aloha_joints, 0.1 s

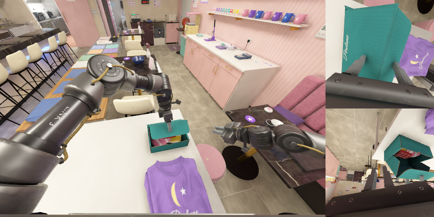R joints 50 74 -73 128 -26 -27 70, 488 -308 228, 63 40 -67, -67 72 -19, 18. L joints 99 -8 -127 67 -50 37 96, 535 -34 210, -22 -15 -96, -95 -20 25, 79. Torso joints 839. Base. Head 0 45. Camera 132 0 757, 71 0 -71, 0 -100 0
[1.735, -0.147, -2.212, 1.175, -0.866, 0.642, 1.671, 0.71, 0.875, 1.292, -1.280, 2.237, -0.456, -0.477, 1.216, 0.16, 0.839, 0.000, 0.000, 0.000, 0.001, 0.785]

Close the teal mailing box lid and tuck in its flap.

[1.745, -0.130, -2.182, 1.316, -0.863, 0.431, 1.746, 0.64, 0.874, 1.293, -1.281, 2.238, -0.455, -0.479, 1.216, 0.16, 0.839, 0.000, 0.000, 0.000, 0.002, 0.785]
